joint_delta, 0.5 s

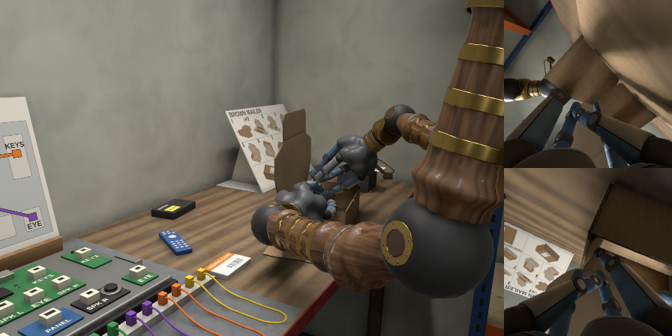R joints -68 21 90 101 11 -66 -120, 751 -221 84, 70 20 -69, -9 98 19, 0, tips 0 27 161, 32 -4 189, -1 36 190, -33 3 190. L joints 73 10 -92 80 99 -48 -97, 638 -66 71, 40 -90 -13, -6 12 -99, 0, tips 0 -28 161, 31 -5 189, -1 -36 190, -35 -4 190. Torso joints 446. Base. Camera -68 725 401, 75 -62 -22, -63 -78 1

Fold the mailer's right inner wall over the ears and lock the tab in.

R493534532498478506553500t500500499i493490498m500497499r500500500 L462490547455550476428500t500498498i508523501m500502500r499526498 T498 B500500500
